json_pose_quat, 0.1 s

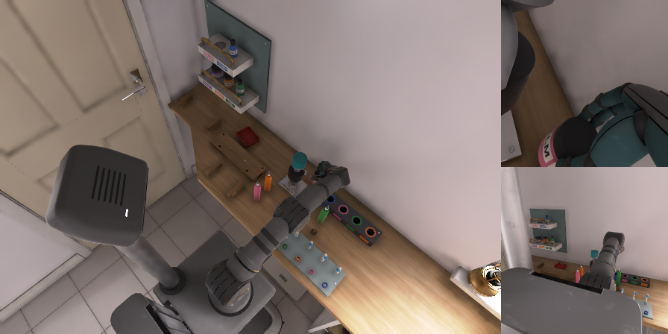R 652 101 86, -10 14 -98, 81 59 0, 41, tips 12 11 105, 18 65 105, 3 66 105. Base. Camera -14 -160 1223, 36 37 -86, 73 -69 1
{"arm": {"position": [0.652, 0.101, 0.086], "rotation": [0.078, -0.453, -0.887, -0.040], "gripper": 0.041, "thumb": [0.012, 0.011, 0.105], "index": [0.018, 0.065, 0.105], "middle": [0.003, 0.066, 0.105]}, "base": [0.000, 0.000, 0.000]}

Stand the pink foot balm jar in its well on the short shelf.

{"arm": {"position": [0.640, 0.093, 0.150], "rotation": [0.079, -0.477, -0.875, -0.040], "gripper": 0.026, "thumb": [0.013, 0.029, 0.102], "index": [0.018, 0.054, 0.104], "middle": [0.003, 0.058, 0.104]}}
